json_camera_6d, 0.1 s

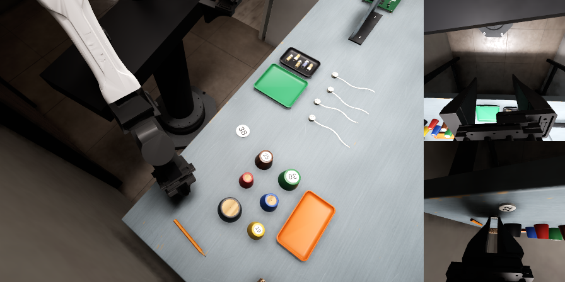R -68 123 601, 42 82 39, 83 -52 19, 15. L 6 -388 720, 5 43 90, 53 -77 35, 75. Camera 611, -3 -40 -92
{"right": {"position": [-0.068, 0.123, 0.601], "rotation": [-0.357, -0.241, 0.903, 0.833, -0.520, 0.191], "gripper": 0.015}, "left": {"position": [0.006, -0.388, 0.720], "rotation": [-0.846, -0.462, 0.265, 0.531, -0.774, 0.345], "gripper": 0.075}}

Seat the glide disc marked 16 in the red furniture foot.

{"right": {"position": [-0.068, 0.123, 0.600], "rotation": [-0.357, -0.241, 0.902, 0.833, -0.520, 0.191], "gripper": 0.012}, "left": {"position": [0.006, -0.388, 0.720], "rotation": [-0.846, -0.462, 0.265, 0.531, -0.774, 0.345], "gripper": 0.075}}
